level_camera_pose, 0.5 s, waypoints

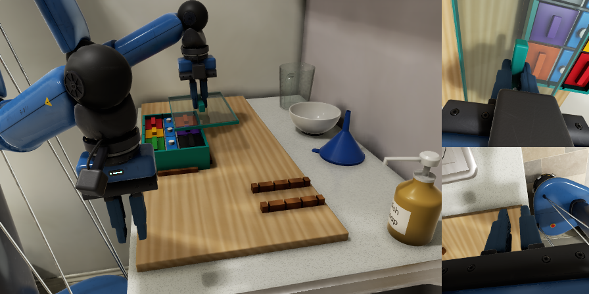R -135 333 400, 5 100 -3, -98 4 -18, 17. L -64 325 914, 3 100 0, -98 3 -19, 15. Base. Camera 445, -1 45 89, 100 2 0
R466583350505600497402504482017 L484581478503600500402503481015 B500500500

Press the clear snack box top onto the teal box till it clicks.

L468581458506600498402506481000
